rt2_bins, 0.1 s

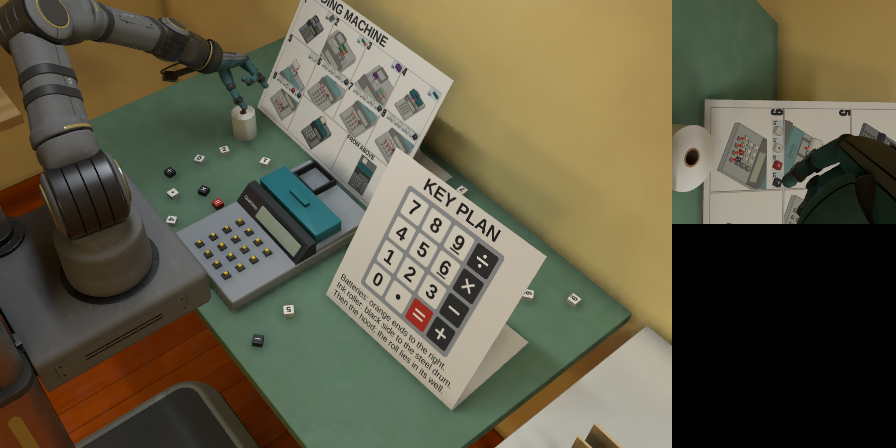R 493 266 124, 25 -54 -80, 91 42 0, 44, tips 13 0 105, 13 79 105, 5 36 62. Base. Camera -119 -794 1101, 41 52 -75, 80 -61 1

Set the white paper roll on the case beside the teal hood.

0 122 142 120 122 125 132 115 128 128 128 128 128 128 128 128 128 128 128 128
